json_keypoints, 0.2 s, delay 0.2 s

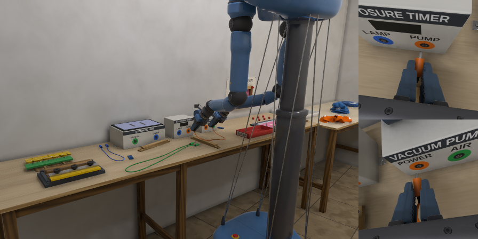R 492 -13 870, 66 13 -74, 0 -99 -17, 13. L 492 153 869, 62 13 -78, -1 -99 -17, 13. Base. Camera -926 1380 1371, 77 -60 -23, -61 -79 1
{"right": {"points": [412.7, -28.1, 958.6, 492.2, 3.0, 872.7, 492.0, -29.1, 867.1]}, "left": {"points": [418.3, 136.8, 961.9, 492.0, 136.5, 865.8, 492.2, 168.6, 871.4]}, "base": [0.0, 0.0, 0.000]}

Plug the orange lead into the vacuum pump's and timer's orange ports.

{"right": {"points": [414.4, -28.8, 957.9, 493.8, -3.8, 870.9, 493.7, -23.7, 867.5]}, "left": {"points": [420.1, 136.4, 961.1, 493.8, 142.4, 866.1, 493.9, 162.1, 869.5]}, "base": [0.0, 0.1, 0.000]}
